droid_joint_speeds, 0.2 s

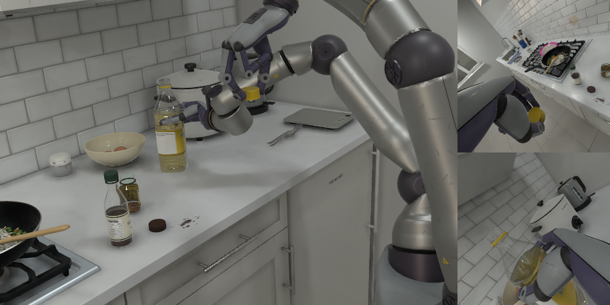R joints 8 29 89 50 -44 24, 674 -495 1073, 98 -4 -21, -4 -100 0, 75, tips 16 5 137, 27 96 138, 6 97 137, -16 96 134. L joints -63 30 61 -48 107 84, 386 -5 1269, -1 -1 -100, -83 -56 1, 27, tips 17 -28 136, 24 -72 138, 6 -72 138, -11 -27 71. Camera 286 935 1505, 14 -92 -35, -99 -13 -7

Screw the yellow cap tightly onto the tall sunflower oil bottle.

[0.00, 0.00, 0.00, 0.00, 0.00, 0.00, 0.47, 0.005, 0.082, -0.020, 0.000, -0.052, -0.005, 0.000, -0.026, -0.003, 0.001, -0.009, -0.005, 0.00, 0.00, 0.00, 0.00, 0.00, 0.00, 0.88, 0.000, 0.000, 0.000, 0.000, 0.000, 0.000, 0.000, 0.000, 0.000, 0.000, 0.000, 0.000]
